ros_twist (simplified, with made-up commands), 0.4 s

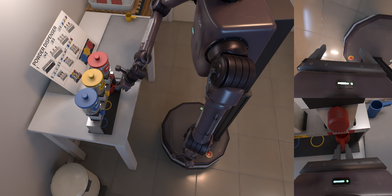R 510 -81 800, 65 -9 -75, -14 -99 0, 13. L 116 274 472, 0 0 -100, 0 -100 0, 110. Base. Camera 294 584 1807, 4 -50 -87, -100 1 -6

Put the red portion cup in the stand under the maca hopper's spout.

right_twist: {linear: {x: 0.003, y: 0.001, z: -0.004}, angular: {x: 0.00, y: 0.00, z: -0.01}}
right_gripper: {position: 0.031}
left_twist: {linear: {x: 0.000, y: 0.000, z: 0.000}, angular: {x: 0.00, y: 0.00, z: 0.00}}
left_gripper: {position: 0.110}
cmd_vel: {linear: {x: 0.000, y: 0.000}, angular: {z: 0.000}}
